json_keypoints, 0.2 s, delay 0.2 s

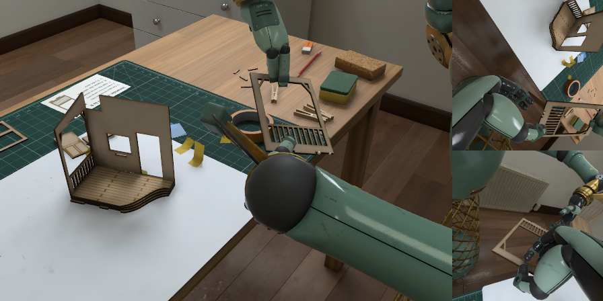R 344 -174 224, -20 -9 -98, 3 99 -10, 3, tips 14 27 90, 15 47 92, 5 38 55. L 382 -2 216, -46 -88 -6, -27 7 96, 34, tips 13 -16 105, 18 -63 105, 4 -62 105. Camera 504 415 543, -11 -80 -59, -99 14 0
{"right": {"points": [368.0, -162.9, 340.8, 344.1, -185.4, 224.8, 344.8, -163.0, 222.5], "thumb": [14.4, 27.2, 90.5], "index": [15.3, 47.0, 92.3], "middle": [5.3, 37.6, 54.7]}, "left": {"points": [437.8, 104.0, 224.1, 375.0, -0.2, 242.1, 389.6, -4.1, 190.7], "thumb": [12.9, -16.3, 104.6], "index": [17.7, -62.6, 105.2], "middle": [3.6, -62.4, 104.9]}}

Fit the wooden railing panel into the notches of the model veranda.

{"right": {"points": [358.2, -163.1, 340.1, 338.0, -189.8, 224.4, 336.7, -170.0, 221.9], "thumb": [14.6, 30.3, 89.2], "index": [16.3, 44.1, 90.3], "middle": [5.3, 36.6, 56.7]}, "left": {"points": [428.2, 94.9, 213.3, 370.6, -10.0, 241.5, 381.8, -16.5, 189.5], "thumb": [12.3, -16.5, 103.8], "index": [17.7, -62.7, 105.3], "middle": [3.6, -62.8, 104.9]}}
